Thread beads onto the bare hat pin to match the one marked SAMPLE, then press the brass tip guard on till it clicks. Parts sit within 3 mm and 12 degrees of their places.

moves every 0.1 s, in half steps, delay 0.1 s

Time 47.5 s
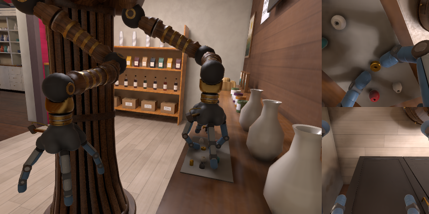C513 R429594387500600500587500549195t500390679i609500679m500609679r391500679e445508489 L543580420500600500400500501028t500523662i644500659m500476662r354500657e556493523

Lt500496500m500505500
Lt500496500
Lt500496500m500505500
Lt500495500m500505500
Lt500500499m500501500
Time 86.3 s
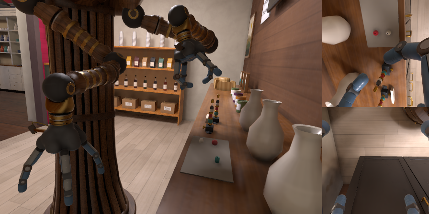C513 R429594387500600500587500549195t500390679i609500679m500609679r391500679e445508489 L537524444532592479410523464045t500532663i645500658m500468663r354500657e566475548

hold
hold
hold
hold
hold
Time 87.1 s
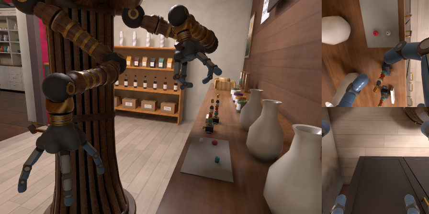C513 R429594387500600500587500549195t500390679i609500679m500609679r391500679e445508489 L537524444532592479410523464045t500532663i646500657m500468663r354500657e566475548

done
